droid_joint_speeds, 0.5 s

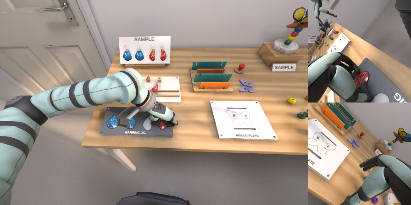R joints -16 86 41 136 95 -82 66, 418 -373 92, 0 0 -100, 100 0 0, 81, tips 13 -10 103, 18 89 104, 3 90 105. L joints 70 50 -51 122 103 -78 12, 420 27 17, 0 0 -100, -1 100 0, 13, tips 14 -21 91, 14 -56 92, 6 -37 56. Torso joints 131. Base. Head 9 38. Camera 223 12 425, 57 12 -81, 14 -99 -4

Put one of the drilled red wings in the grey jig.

[0.00, 0.00, 0.00, 0.00, 0.00, 0.00, 0.00, 0.00, 0.000, 0.000, 0.000, 0.000, 0.000, 0.000, 0.000, 0.000, 0.000, 0.00, 0.00, 0.00, 0.00, 0.00, 0.00, 0.00, 0.84, 0.001, 0.006, 0.002, -0.002, -0.011, 0.004, 0.000, 0.000, 0.000, 0.000, 0.000, 0.000, 0.000, 0.00, 0.00]
